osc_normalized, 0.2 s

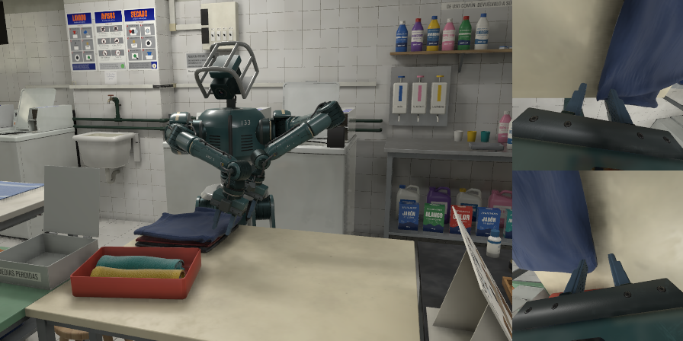R 533 -16 898, -11 -30 -95, 30 90 -32, 39. L 352 51 896, -10 -31 -94, -29 -90 33, 40. Base. Camera 1923 98 1397, -98 0 -22, 0 100 -2

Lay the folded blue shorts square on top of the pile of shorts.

[0.006, 0.002, 0.123, 0.021, -0.010, 0.001, 0.20, -0.005, 0.014, 0.124, 0.010, -0.003, 0.000, 0.21, 0.000, 0.000, 0.000]
